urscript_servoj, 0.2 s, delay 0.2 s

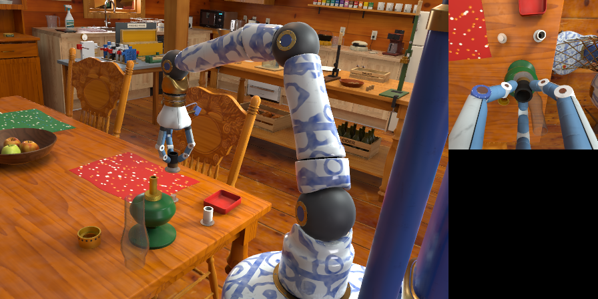R joints 47 27 39 91 -18 68 -143, 511 -153 232, 0 0 -100, -76 66 0, 23, tips 0 -20 146, 17 10 145, -17 10 146. Torso joints 499. Base. Camera -32 684 654, 39 -84 -37, -89 -45 8
servoj([0.8276, 0.4793, 0.6878, 1.5843, -0.3224, 1.1927, -2.5020])
rq_move(213)
set_thumb([0.000, -0.020, 0.146])
set_index([0.017, 0.010, 0.145])
set_middle([-0.017, 0.010, 0.146])
set_torso([0.499])
set_base([0.000, 0.000, 0.0000])

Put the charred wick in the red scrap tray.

servoj([0.9404, 0.5534, 0.5771, 1.6202, -0.3303, 1.0675, -2.4604])
rq_move(240)
set_thumb([0.000, -0.011, 0.141])
set_index([0.006, 0.004, 0.140])
set_middle([-0.006, 0.003, 0.140])
set_base([0.000, 0.000, -0.0002])
